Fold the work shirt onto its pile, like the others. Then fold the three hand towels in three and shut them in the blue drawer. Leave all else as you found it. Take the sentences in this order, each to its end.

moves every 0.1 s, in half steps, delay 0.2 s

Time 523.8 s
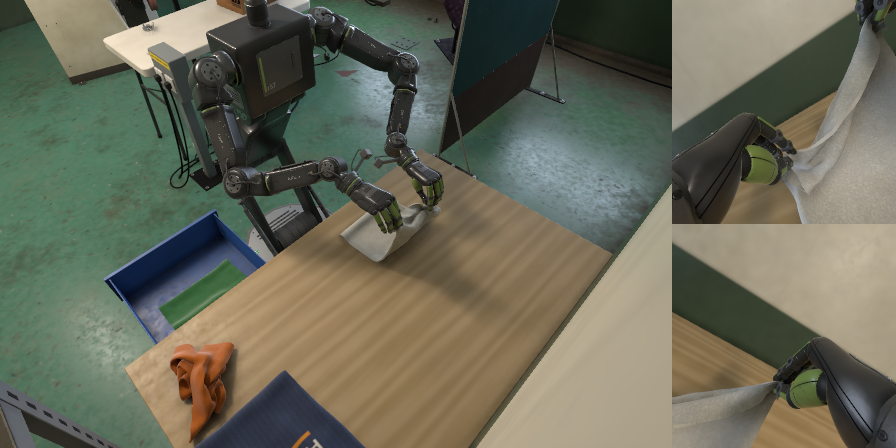C549 R529708432549582469556444440000t515539625i522553626m505552626r487547622l472549609e418705475 L560735471524584451442553562000t515456623i526446626m505455623r488453622l472451609e547682583

R518530478 L515522487500500500500
R516532480 L514522488
R516532480 L512522487
R516530480 L512520487
R515532481 L514520488e487504473
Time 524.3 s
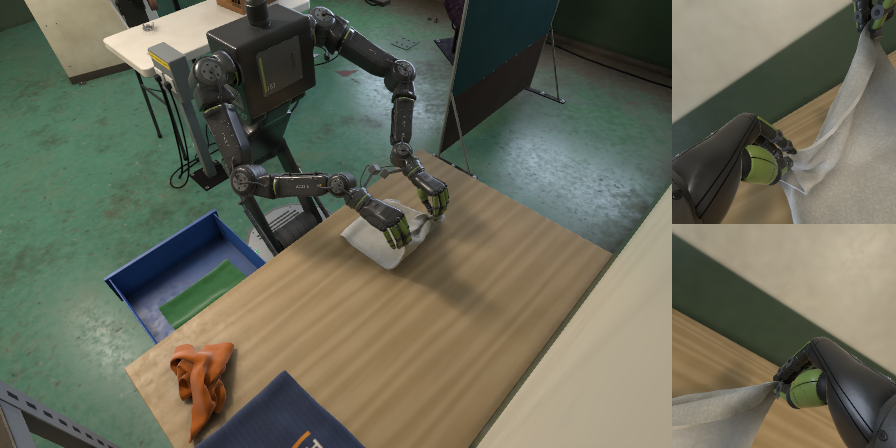C549 R534717425549582469556444440000t515539625i522553626m505552626r487547622l472549609e423704477 L564742467524584451442553562000t515456623i526446626m505455623r488453622l472451609e544686578

R514534483 L512518490501500501500e487504476
R512534484 L511514491e485508478
R510534484 L510514493e484510479
R508536486499500499500 L510514493
R507538487 L510514493
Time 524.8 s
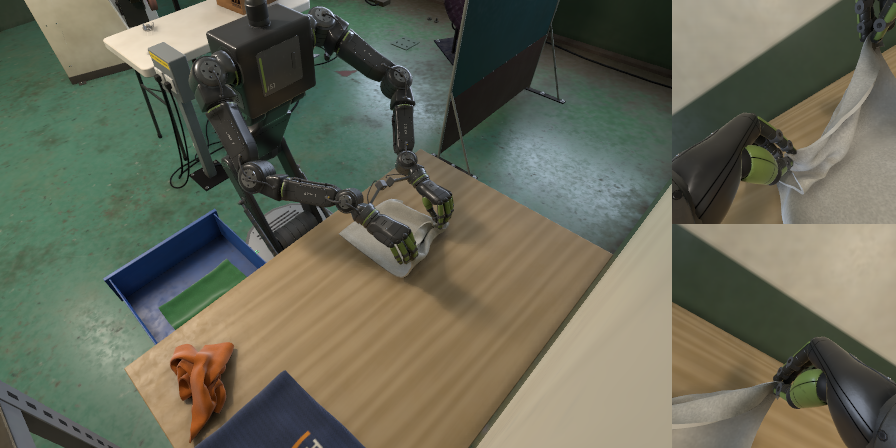C549 R539726420549582469556443440000t515539625i522553626m505552626r487547622l472549609e429703479 L568748464523584452442552563000t515456623i526446626m505455623r488453622l472451609e540688573

R504536490499500499500 L508512494
R503532491 L507510496
R501526493499502499500 L506506497
R501518496 L501502499
R499510499499500499500 L501500501
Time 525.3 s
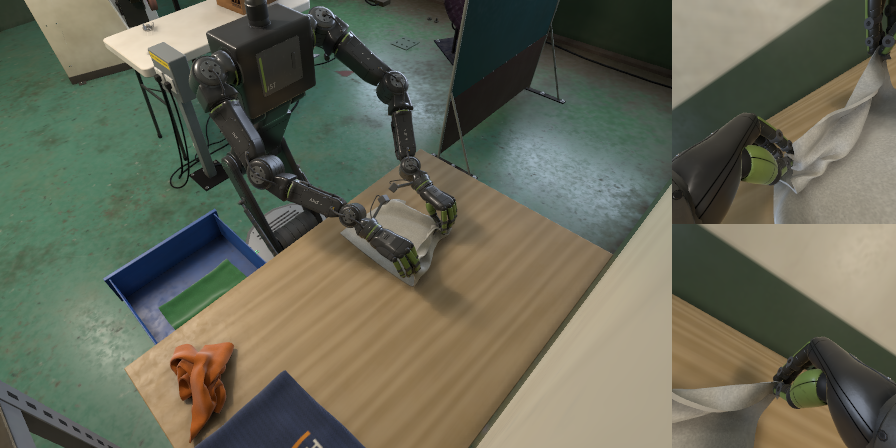C549 R541736416550581469556442440000t515539625i522553626m505552626r487547622l472549609e436701482 L571752461523585452442552563000t515456623i526446626m505455623r488453622l472451609e536690569

hold
hold
hold
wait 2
R496496504
R496494504
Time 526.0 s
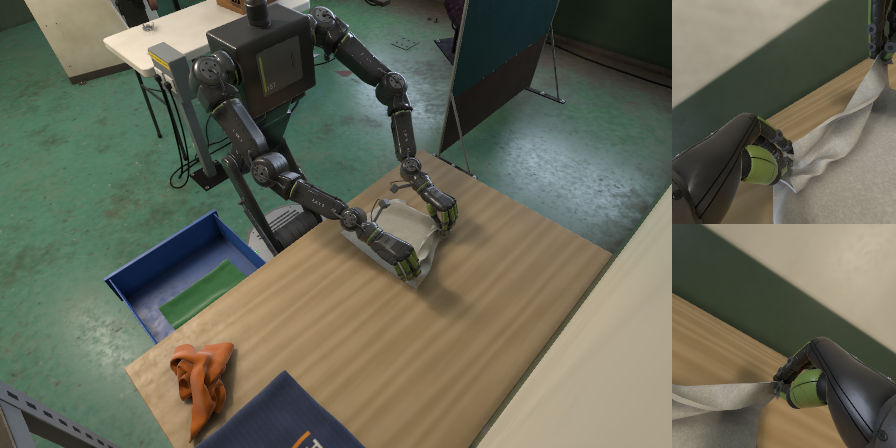C549 R541739416550580468555442440000t515539625i522553626m505552626r487547622l472549609e438701484 L571752461524584452442552563000t515456623i526446626m505455623r488453622l472451609e536691568

hold
hold
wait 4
R494496503 L496498504 B501500500
R492496506 L494498506 B503500500
R490498507 L492498509 B504500500
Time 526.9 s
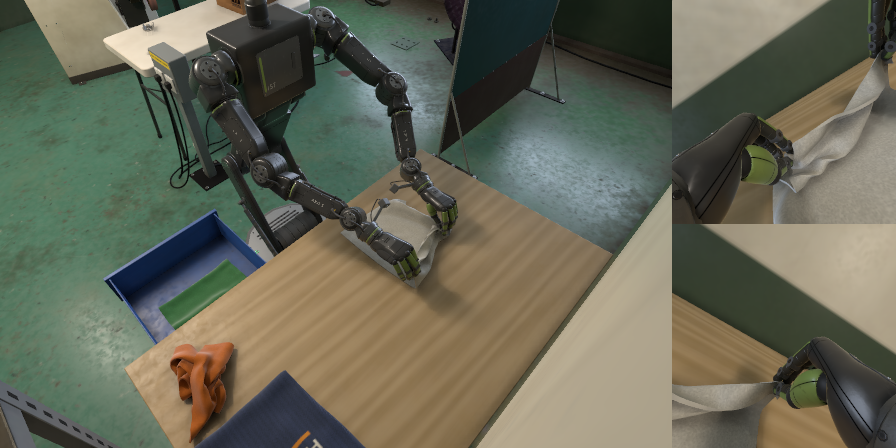C549 R541738416550580468555442440000t515539625i522553626m505552626r487547622l472549609e438701484 L571752461524584452442552563000t515456623i526446626m505455623r488453622l472451609e536691568

R490498510 L490498510 B506500500
R488498513 L489498512 B507500500
R486498514 L486498512 B508500500
R485498516 L485498516 B509500500
R483496517 L483496517 B511500500
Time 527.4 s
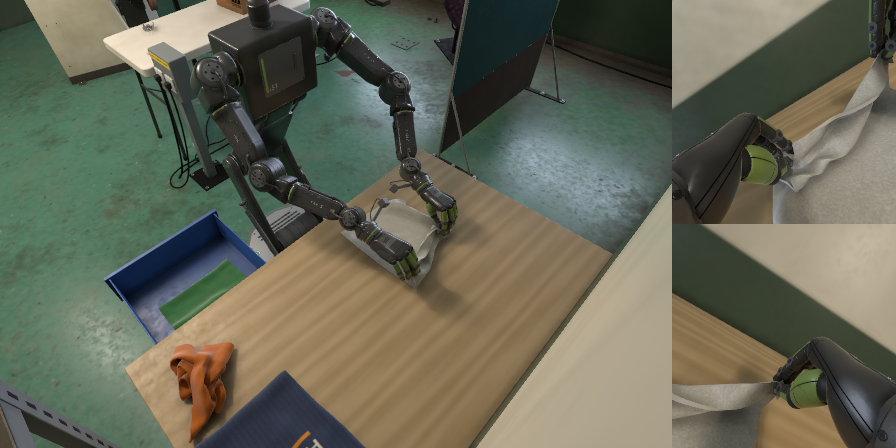C549 R541738416550580468555442440000t515539625i522553626m505552626r487547622l472549609e436704482 L571752461524584452442552563000t515456623i526446626m505455623r488453622l472451609e539691569

R482496519 L482498519 B512500500
R481498517e474514498 L481498520 B513500500
R479500522 L479498522e510498512 B514500500
R478496523 L478498523 B514500500
R477498525 L477498522 B515500500
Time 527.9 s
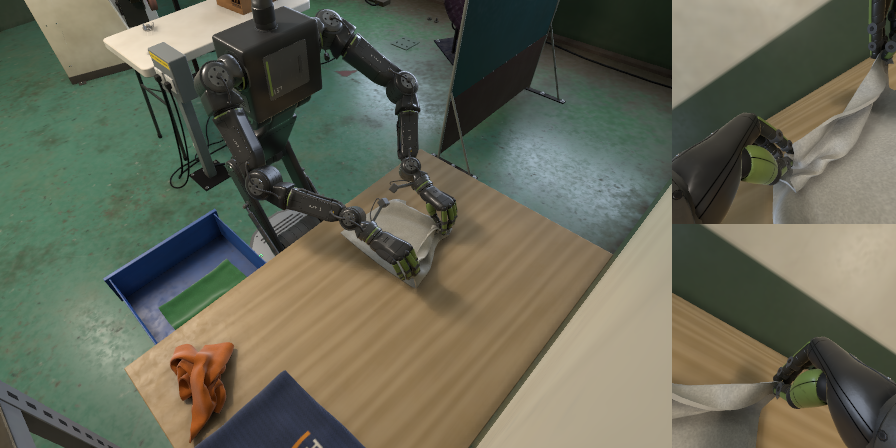C549 R541738416550580468555442440000t515539625i522553626m505552626r487547622l472549609e433709478 L571752462524584452442552563000t515456623i526446626m505455623r488453622l472451609e545692570

R477496525 L477498525 B516500500
R477498525 L477498525 B516500500
R477498525 L477498525 B516500500
R475498526 L474498525 B517500500
R474498525 L474498528 B517500501
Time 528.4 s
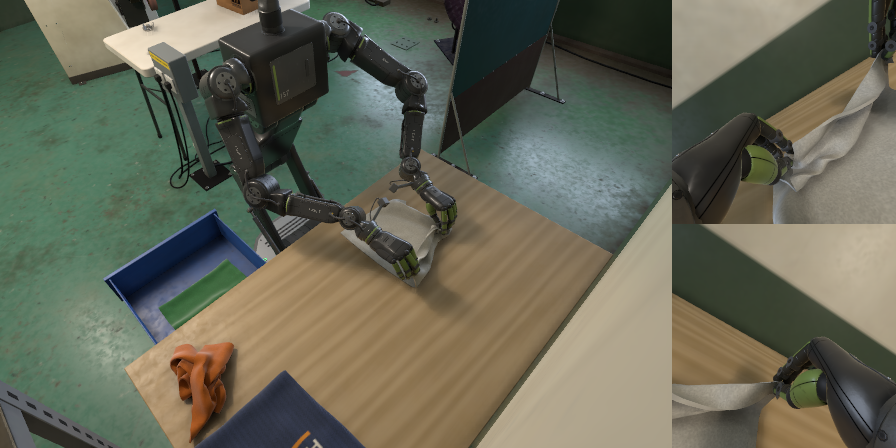C549 R541738417550580468555442440000t515539625i522553626m505552626r487547622l472549609e431714474 L571752462524584452442552563000t515456623i526446626m505455623r488453622l472451609e553692570

R475498526 L475498526e505500515 B517500501
R475498526 L477498525e506498514 B517500500
R477498525 L477498525e503500514 B517500500
R477498525 L477498525e502504516 B516500500
R477496525 L477498525e502502516 B515500500
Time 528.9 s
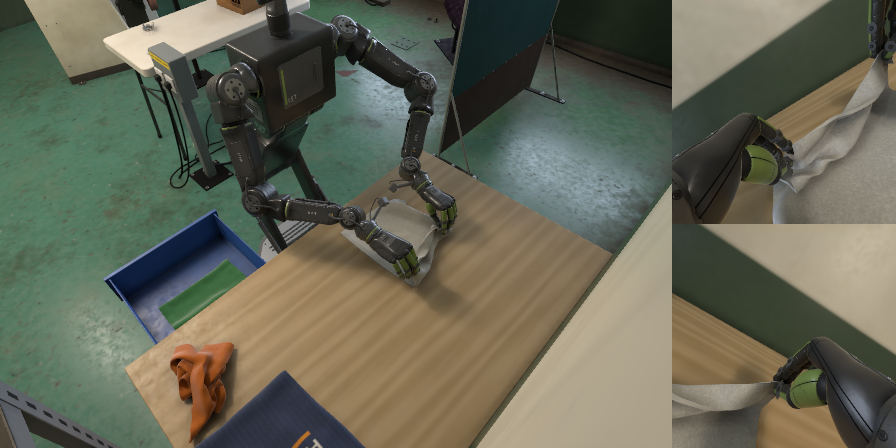C549 R541738417550580468555442440000t515539625i522553626m505552626r487547622l472549609e430719471 L571752462524584452442552563000t515456623i526446626m505455623r488453622l472451609e561692569

R477498525499500501500 L477498525 B515500500
R479496522 L478498523 B515500500
R481500520 L481500520 B514500500
R481500517 L481498517 B512500500
R481498517 L482498516 B511500500
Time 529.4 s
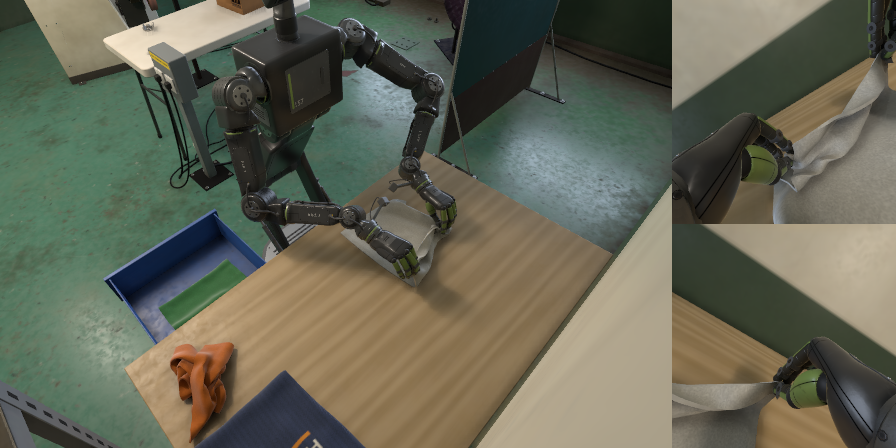C549 R541738417550580467555441441000t515539625i522553626m505552626r487547622l472549609e429722468 L571752462524584452442552562000t515456623i526446626m505455623r488453622l472451609e567693568

R483496517e484502499 L483498517 B511500500
R486498514e487500499 L486498514 B510500500
R489498512 L489498512 B508500500
R490498510 L489498509 B506500500
R490498510 L490498510 B505500500
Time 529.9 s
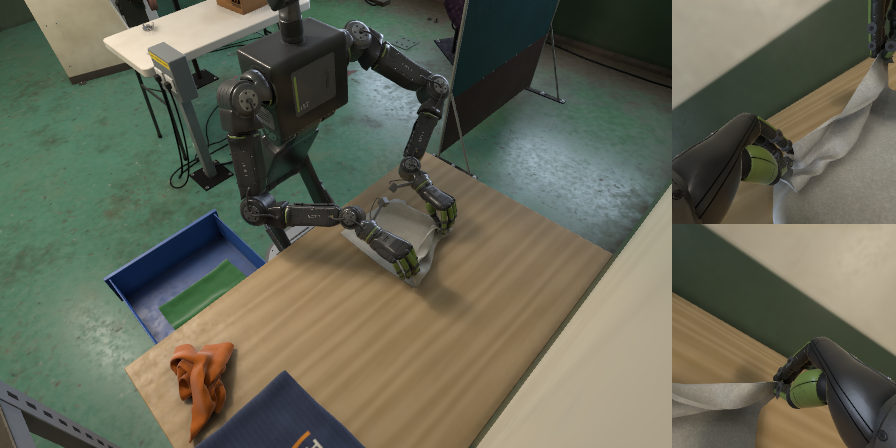C549 R541738417550580468555442441000t515539625i522553626m505552626r487547622l472549609e428723465 L571752462524584452442552563000t515456623i526446626m505455623r488453622l472451609e571694567

R492496509 L492498509 B504500500
B503500500
R497498503
L499498501
hold
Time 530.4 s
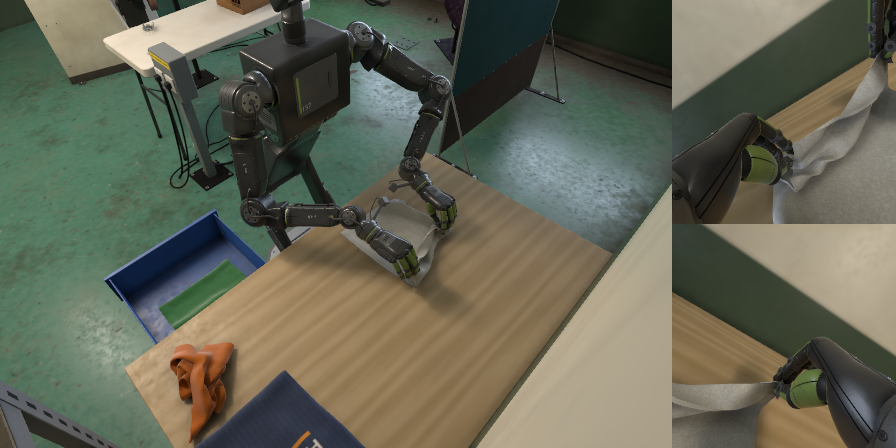C549 R541738417550580468555442441000t515539625i522553626m505552626r487547622l472549609e428723465 L571752462524584452442552563000t515456623i526446626m505455623r488453622l472451609e573694566

hold
hold
hold
R504500496 L499496501
R510500493 L499494501
R515502487 L500490500
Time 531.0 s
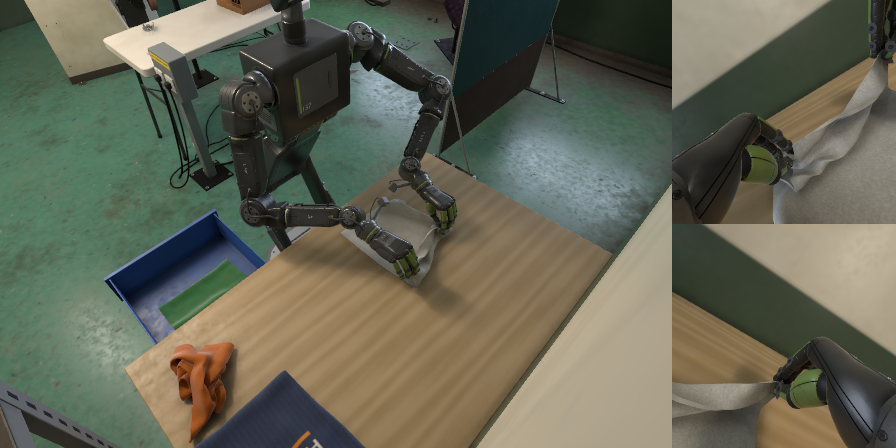C549 R541738417550580468555442441000t515539625i522553626m505552626r487547622l472549609e428723465 L571752462524584452442552563000t515456623i526446626m505455623r488453622l472451609e573694566

R519504483501500501500 L499490499
R521506478 L499490499
R524504478 L498490496
R524506478 L500488494
R522506477503500500500 L498488493
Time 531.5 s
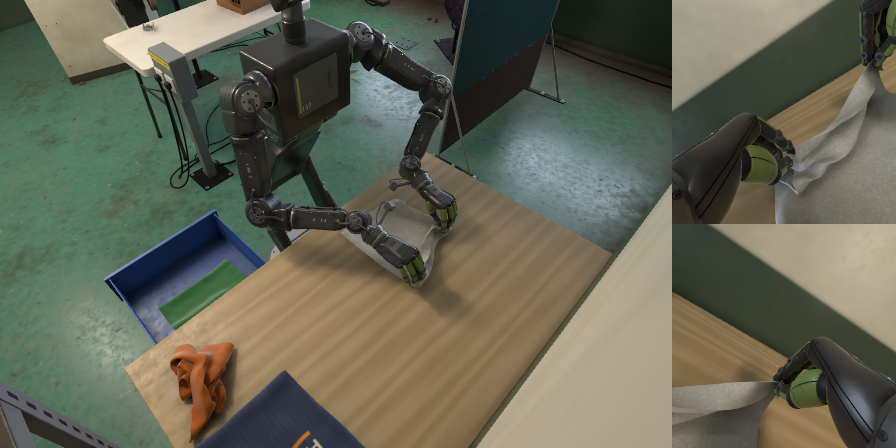C549 R545740413549581468556442440000t515539625i522553626m505552626r487547622l472549609e433722463 L571750462524584452442552563000t515456623i526446626m505455623r488453622l472451609e573694566

R521506475 L498490493
R519506477 L498492493
R519506477 L500492492
R518506476 L500494489
R515508473501500501500 L501494482
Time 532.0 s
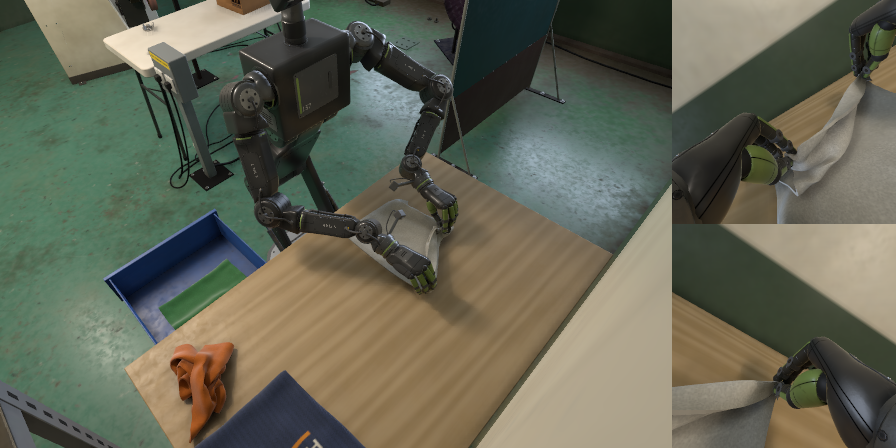C549 R552742406549581470556443440000t515539625i522553626m505552626r487547622l472549609e441719460 L571748460524584452442552563000t515456623i526446626m505455623r488453622l472451609e573693565

R513508471 L504494476
R511508469 L506494470
R509506467501500501500 L509496467
R509506467 L509496467e496494466
R508508469 L509496467
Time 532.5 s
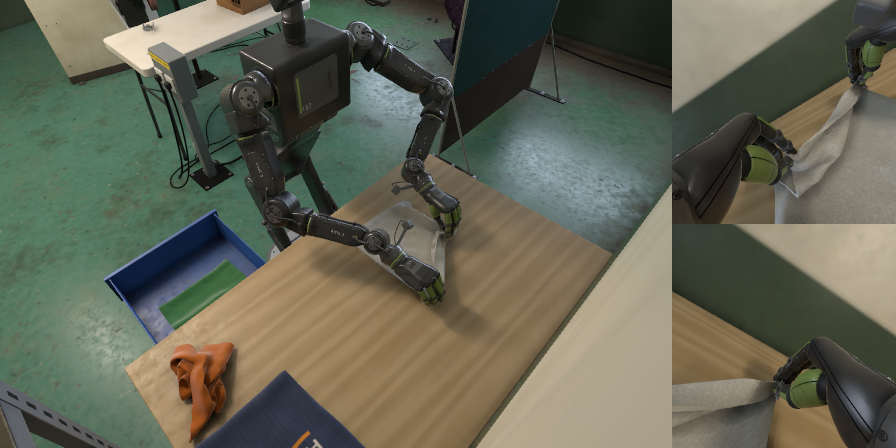C549 R556745399549582470557444439000t515539625i522553626m505552626r487547622l472549609e448716457 L572747454524584452442552563000t515456623i526446626m505455623r488453622l472451609e573693561

R509508470 L509498470
R511506471 L508500472
R511504471 L511504471
R509506470 L512506470
R511506471 L512508473
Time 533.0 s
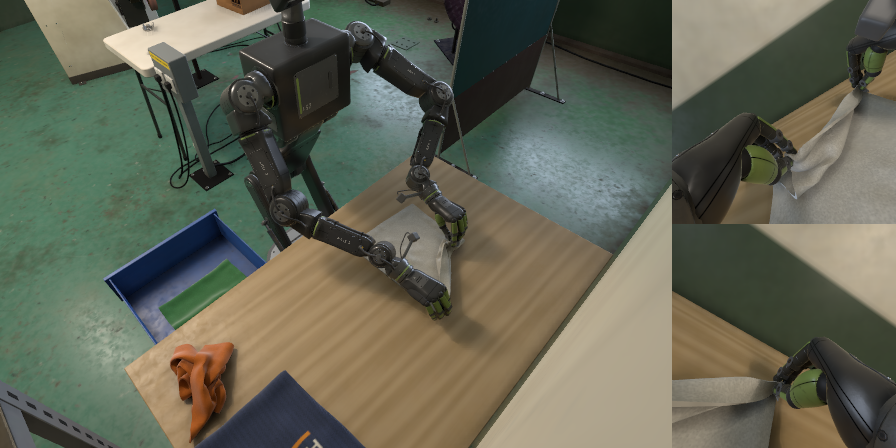C549 R560748390548583471557445439000t515539625i522553626m505552626r487547622l472549609e455710453 L575748445524585452442552563000t515456623i526446626m505455623r488453622l472451609e571693553

R511504474 L511508474
R508502480500502500500 L508506480
R504500487 L505504486
hold
R496496499
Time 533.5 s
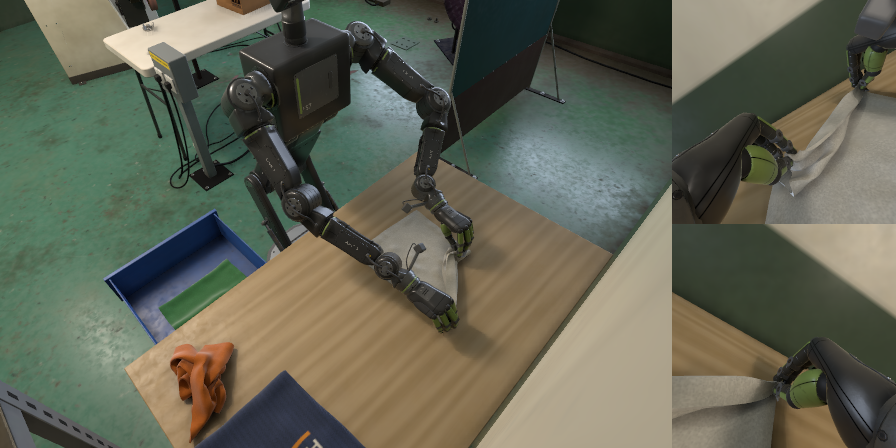C549 R563750382548583470557445439000t515539625i522553626m505552626r487547622l472549609e464703451 L578750438524585452442552563000t515456623i526446626m505455623r488453622l472451609e568694547

L499498501
R496496502
hold
hold
R497494503t504531485i498481492m499494496r500503500l499503501 L499498501501500499500t503477488i494516493m500502498r499497500l499497501
R497494503501498501500t501508495i499502499m499508499r499514502l497514503 L499496501t501498498i495502498m499489502r498486502l497488503
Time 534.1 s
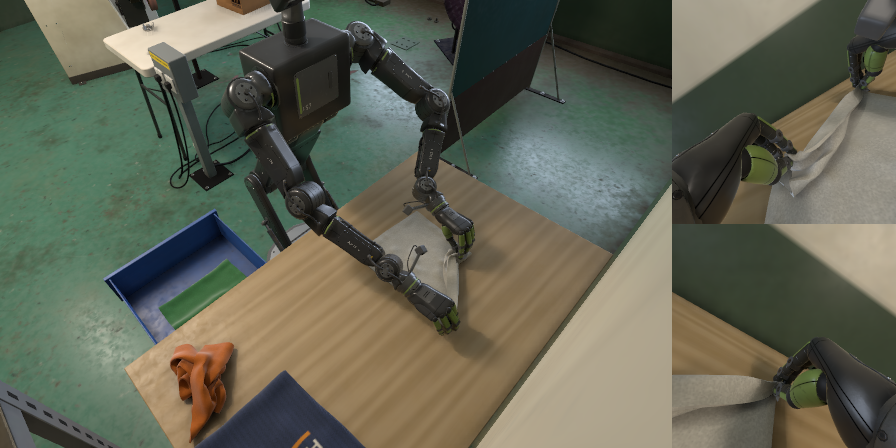C549 R563750381548583470557445439000t515539625i522553626m505552626r487547622l472549609e466702452 L579751436524584452442552563000t515456623i526446626m505455623r488453622l472451609e567694546

R496492502t500480500i500523501m499524500r499530501l499528502 L499494501503500500500t500523502i497479501m499472504r498470501l499470502
R497490500501500501500t501472500i501530500m500528501r499530501l501529500 L499492501t501532502i497475499m500471502r500469500l501469499
R497492503t501469500i501525498m500522500r501518498 L499492501503500503500t502536501i498479498m500475500e504488493
R497490503501500501500t500484500i500511498r502509498l502507498 L500492503t501527498i498487498m500486498r502491498l502490498e505488491
R497492503t500495500r501504498l501505498 L501492501503500503500t500519498r501497499
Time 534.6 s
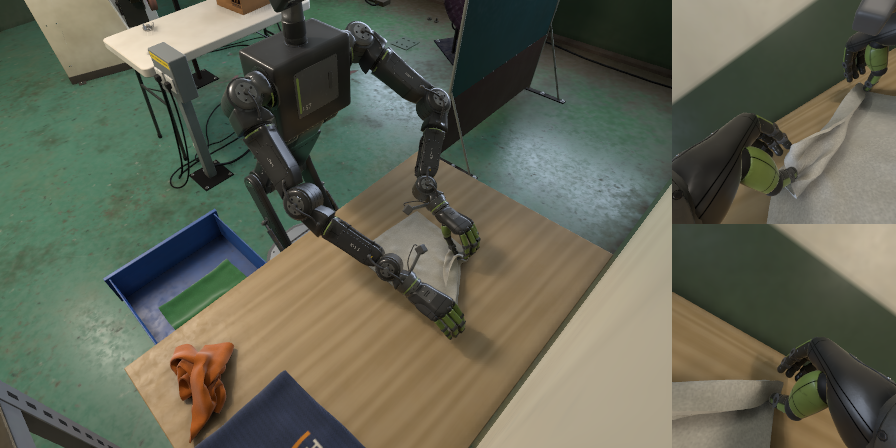C549 R563749381547583471558446438042t515520625i521577627m504577626r486577624l471578611e465701450 L578750436524585454442551564036t515478625i522426626m504428626r486423623l471421611e568693546

R497490503501500501500 L499494501503500503500i500498500m500497500
R496490504503500503500t500501500 L499492501503500503500t499507499r500499500
R496488504 L499490501504500504500t499502500
R494488503503500503500 L500490500504500504500t499499500
R496488504503500503500 L501488501504500504500t499497500
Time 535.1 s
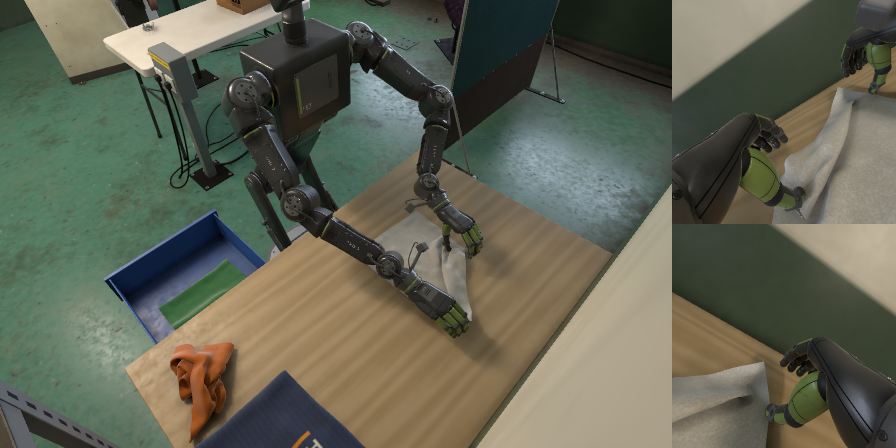C549 R563748381546585473558449437057t515511625i521583625m504583625r487582621l472585609e463701448 L579748437521587456440547565066t516499623i521418625m504418625r488418622l472415609e569690545

R496486504503500503500 L501486501504500504500t500493501
R494486506504500504500e492486482 L501484501506500506500t500492501
R492484506504500504500e491484480 L500484500507500507500
R492484509504500504500e490488485 L500484500507500507500
R490484510506500503500 L500482500507500507500
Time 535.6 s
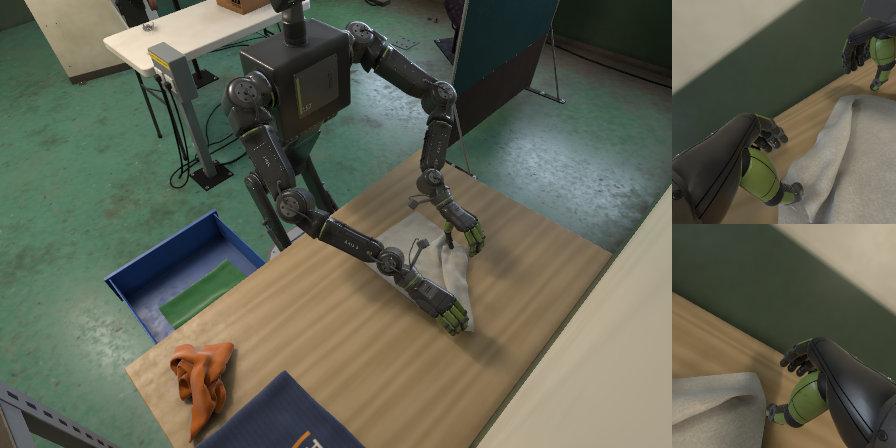C549 R562745382543587475560452436057t515511625i521583625m504583625r487583621l472585609e460699445 L579746437517590461438541567059t515491624i521418625m504418625r488418622l472415609e571687544

R489482512506500506500 L501482501507500507500
R489482512504498504500 L501480501507500507500
R490484510504498504500 L500484503507500507500
R492490509 L501488501504500504500
R494490506501500501500 L501492501503500503500
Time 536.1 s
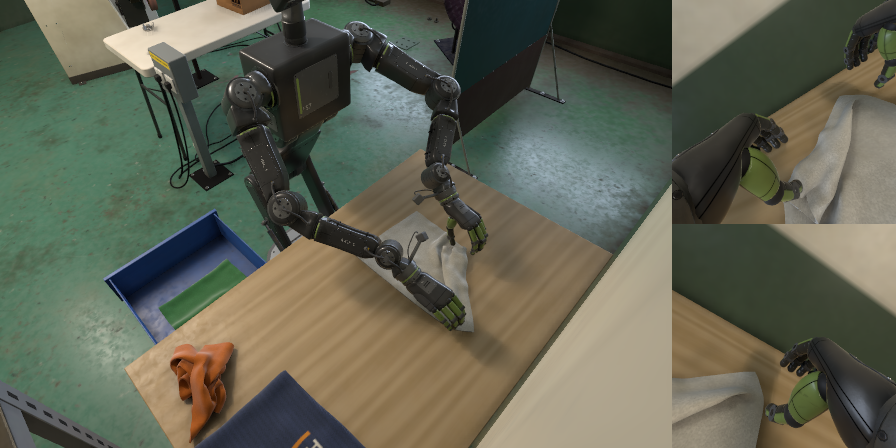C549 R559742384540589480562457434057t515511625i521583625m504583625r487583621l472585609e455698441 L579742437511594467436532570057t515489624i521418625m504418625r488418622l472415609e573682543

R496496504
hold
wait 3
R500498503
hold
R500496503
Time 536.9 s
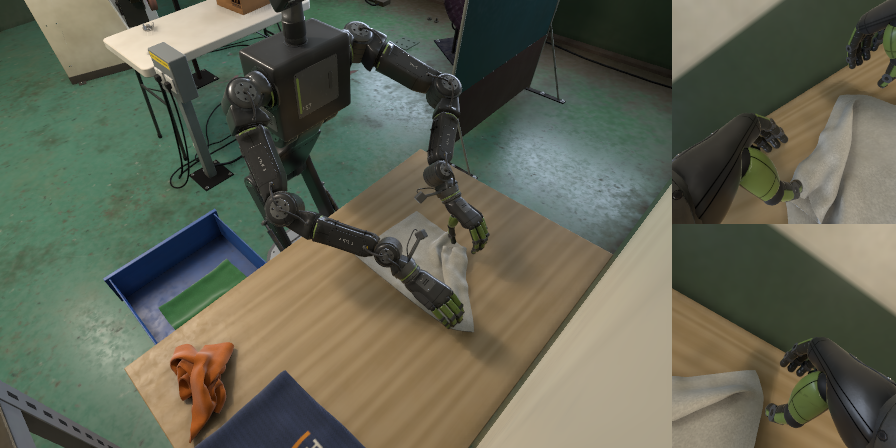C549 R558741385539590481562459433057t515511625i521583625m504583625r487583621l472585609e454697440 L580741437509595469435529570057t515489624i521418625m504418625r488418622l472415609e574680543

hold
hold
R490494510503500503500t500505500i500495500m500495500r500495500l500494500 L496494507501500501500t500493500i500505500m500506500r500505500l500505500
R484490520504502504500 L495492511503500503500t500489500m500510500l500510500
R475488529506502506500t500505500i500495500m500495500r500495500l500494500 L495488517506500503500t500495500i500505500m500505500r500505500
R470488535509502508500t500504500i500495500m500495500r500496500 L492488523507502504500t500497500i500504500m500505500r500505500l500504500
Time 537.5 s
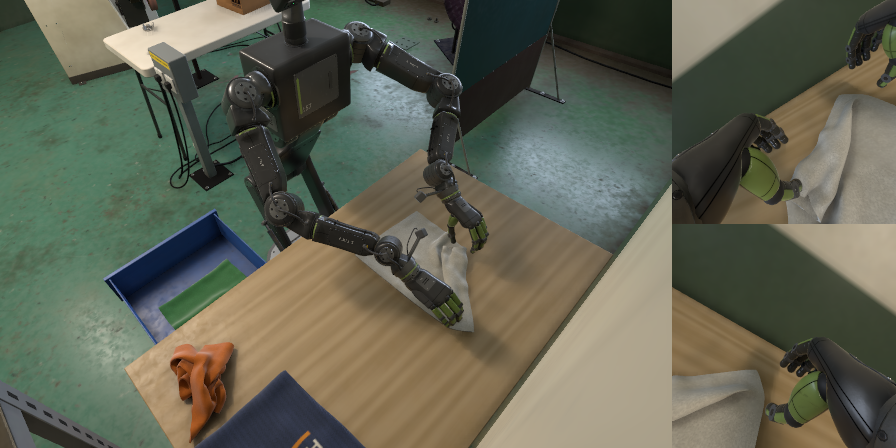C549 R558740386537591482563461433052t515513625i521580625m504581625r487580621l472582609e453697439 L579740437508595469435529570051t515486624i521420625m504421625r488420622l472418610e574679543

R466488539510502510500t500502500i500498500m500499500 L489490526509502505500t500498500i500504500r500505500l500501500
R464490540509502511500t501513498i500493499m500497499 L489492529507500507500i500504500
R463494542509500511500t500505500i500497500m500499500 L489492529507500507500t500497500i500501500
R463494542510500510500t501513498i500492499m500495500 L489494526510502507500t501489498i499505499m500503499e510478510
R463496542510502510500t499495501i500502501m500500501 L488496527510502507500t500497500i500501500m500501500
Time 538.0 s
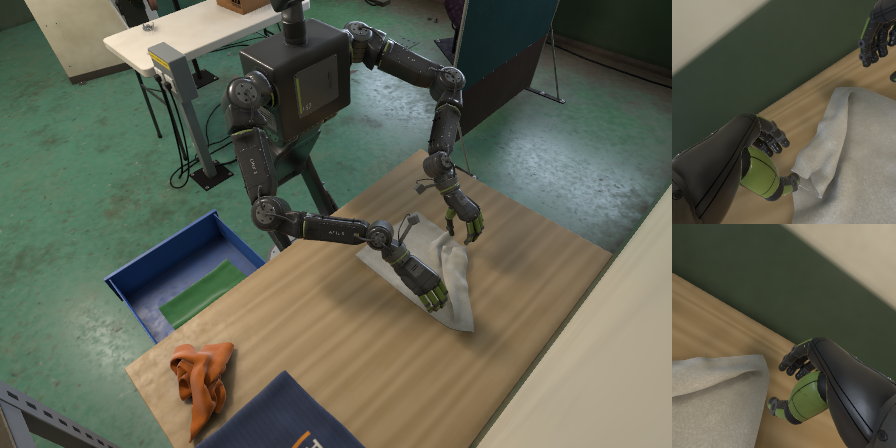C549 R549738396530595488564471429036t516523624i521573625m504575625r487575621l472578609e444699438 L577738444504597476434521572038t515480624i521427625m504428625r488427622l472425609e576676546

R463498542510502510500i500503500 L488498527509502505500t500492499i500505500m500502500
R463500545510502510500t499492501e477498495 L488502530506502506500t499505501i500498501m500498501
R461504543507502510500 L487504531506502506500
R463508545507500510500 L487506531507500504500
R463512545509500508500 L487510531507500504500
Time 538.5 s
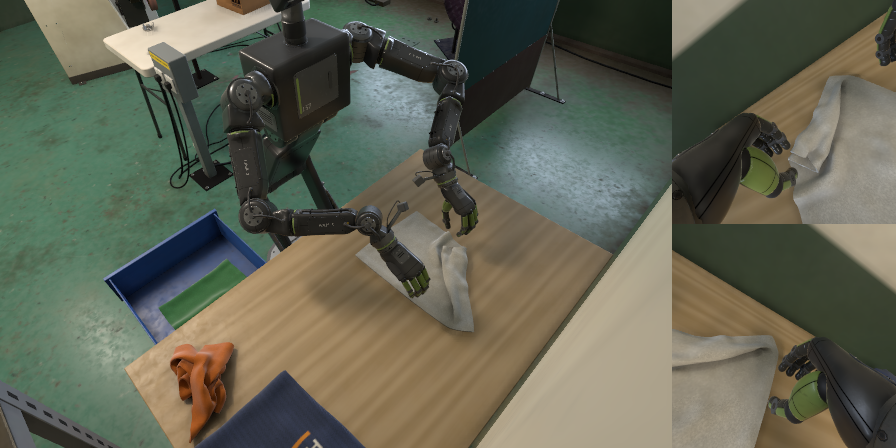C549 R539738408521598496565483426039t515520625i521574625m504575626r487575621l472578609e436701437 L574738451498598483435512575031t515474624i521429625m504429625r488427622l472425609e579673550

R466512542509502508500 L485512527504502504500
R467516538507502510500 L488516524504502504500
R470522535506500508500 L492522520504502504500
R474530530507500507500 L493528516504500504500
R481536523506500506500 L495536511504500504500
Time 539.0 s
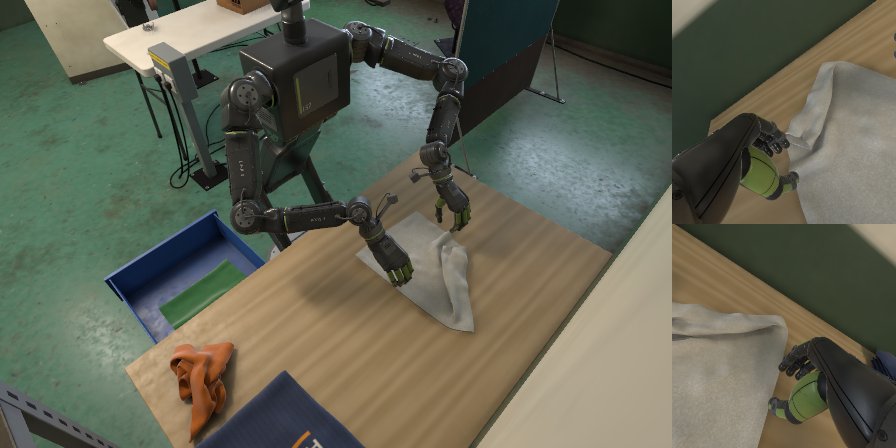C549 R530743419514599503565493424040t515520625i521574625m504575626r487575621l472578609e430703438 L571742459494599488435505576036t515478624i521427625m504428626r488427622l472425609e580674554

R488540516 L496540507e494514492
R493536507501500501500 L496534504
R497526503 L499524501
R499512501 L499512501
L499504501
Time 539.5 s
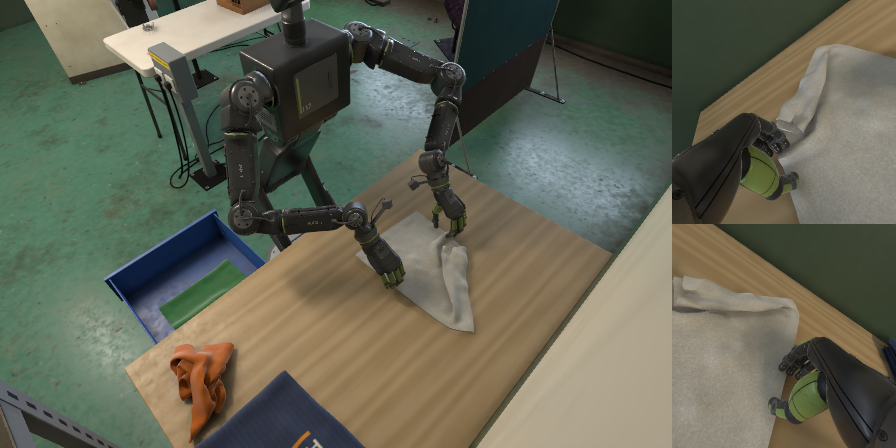C549 R526753423510599506565498424040t515520625i521574625m504575626r487575621l472578609e427706441 L570752461492599490435502576036t515478624i521427625m504428626r488427622l472425609e579677554

hold
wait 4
R500498500 L500496503
hold
hold
hold
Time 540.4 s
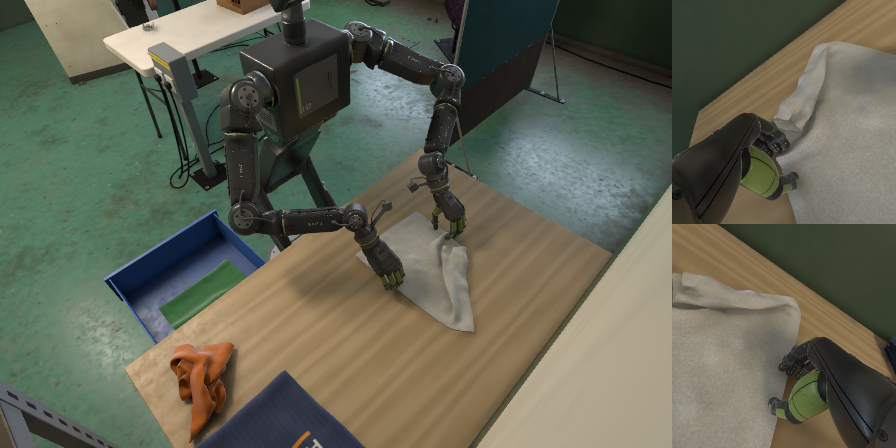C549 R526754423510599506565498424040t515520625i521574625m504575626r487575621l472578609e427707441 L570753461492599490435502576036t515478624i521427625m504428626r488427622l472425609e578678554

R500500500 L500500500
R500502500 L500502500
R499504501 L499504501
R497506503 L497504503
R499506501 L497504503
R499506501 L499504501
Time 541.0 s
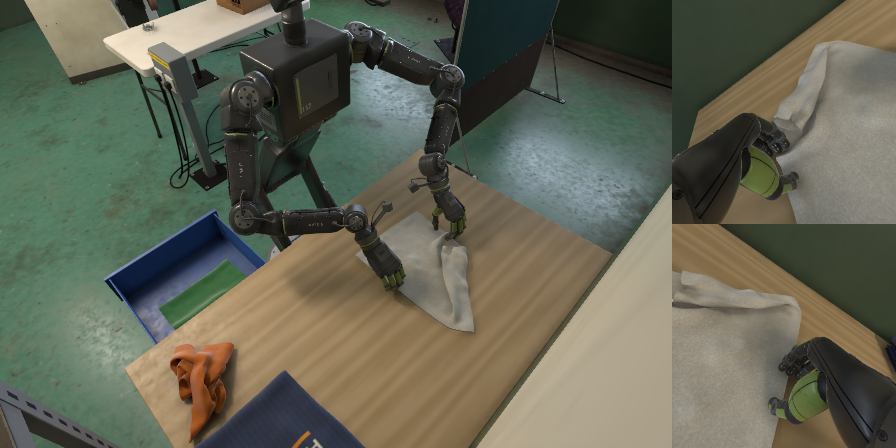C549 R526755423510599506565498424040t515520625i521574625m504575626r487575621l472578609e427707441 L570754461492599490435502576036t515478624i521427625m504428626r488427622l472425609e578679554

R499506501 L499504501
R497506503 L499506501
R497506503
Rt501500500 L499504501
hold
